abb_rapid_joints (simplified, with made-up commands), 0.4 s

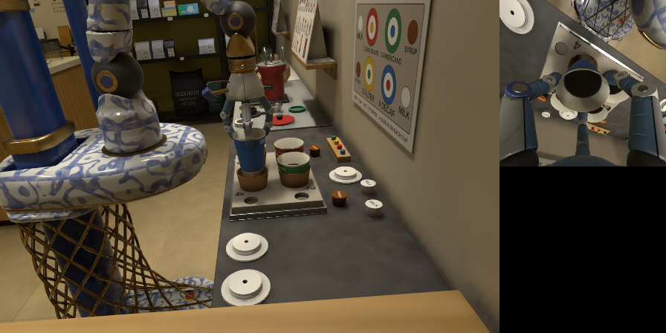R joints 8 6 0 137 0 37 -98, 351 -41 173, 0 0 -100, 0 100 0, 71, tips 0 -43 146, 38 22 147, -38 22 146. Torso joints 529. Base. Camera 369 -808 453, -3 90 -43, 100 -1 -9
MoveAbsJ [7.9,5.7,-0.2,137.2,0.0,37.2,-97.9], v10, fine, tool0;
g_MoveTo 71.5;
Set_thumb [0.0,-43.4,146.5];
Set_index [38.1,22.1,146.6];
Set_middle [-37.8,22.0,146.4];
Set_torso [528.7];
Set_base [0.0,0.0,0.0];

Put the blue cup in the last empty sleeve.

MoveAbsJ [8.0,13.1,-0.1,139.5,0.1,27.5,-98.0], v150, fine, tool0;
g_MoveTo 56.5;
Set_thumb [0.0,-32.9,144.8];
Set_index [24.1,13.3,144.0];
Set_middle [-23.1,14.6,143.4];
Set_base [0.1,0.1,0.0];
